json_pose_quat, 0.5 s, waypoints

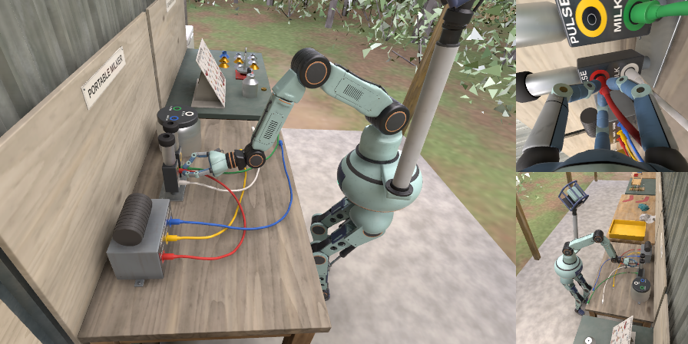R 650 294 937, 91 34 -23, -38 49 -78, 10, tips 0 -10 144, 13 9 147, -11 8 146. Base. Camera 291 1057 1607, 10 -77 -63, -98 -19 8
{"arm": {"position": [0.650, 0.294, 0.937], "rotation": [0.597, -0.471, 0.625, -0.177], "gripper": 0.010, "thumb": [0.000, -0.010, 0.144], "index": [0.013, 0.009, 0.147], "middle": [-0.011, 0.008, 0.146]}, "base": [0.000, 0.000, 0.000]}

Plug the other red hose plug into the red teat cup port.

{"arm": {"position": [0.661, 0.297, 0.937], "rotation": [0.599, -0.469, 0.625, -0.178], "gripper": 0.036, "thumb": [0.000, 0.018, 0.124], "index": [-0.027, -0.015, 0.108], "middle": [0.026, -0.015, 0.110]}}
